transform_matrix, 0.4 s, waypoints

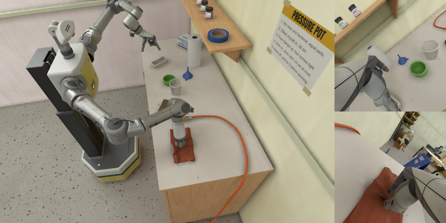R 651 -471 17, 0 -1 -100, -2 -100 1, 7, tips 15 32 135, 17 63 137, 7 47 80, -11 44 71. L 530 201 222, 0 0 -100, -100 0 0, 74, tips 9 10 133, 16 -112 134, 7 -47 80, -11 -43 71. Camera 572 -1055 984, 1 65 -76, 99 -10 -7
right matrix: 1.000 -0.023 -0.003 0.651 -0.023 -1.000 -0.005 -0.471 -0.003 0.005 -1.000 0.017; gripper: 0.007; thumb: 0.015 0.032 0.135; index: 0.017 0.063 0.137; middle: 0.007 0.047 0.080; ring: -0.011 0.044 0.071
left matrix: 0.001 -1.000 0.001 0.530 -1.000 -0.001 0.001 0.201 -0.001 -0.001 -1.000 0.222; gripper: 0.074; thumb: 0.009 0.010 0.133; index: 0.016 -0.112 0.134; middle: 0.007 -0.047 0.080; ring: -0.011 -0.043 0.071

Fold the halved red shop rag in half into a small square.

right matrix: 1.000 -0.021 -0.007 0.651 -0.021 -1.000 -0.002 -0.470 -0.007 0.002 -1.000 0.013; gripper: 0.000; thumb: 0.017 0.041 0.135; index: 0.018 0.058 0.136
left matrix: 0.001 -1.000 0.001 0.530 -1.000 -0.001 0.002 0.201 -0.002 -0.001 -1.000 0.222; thumb: 0.008 0.009 0.133; middle: 0.007 -0.047 0.079
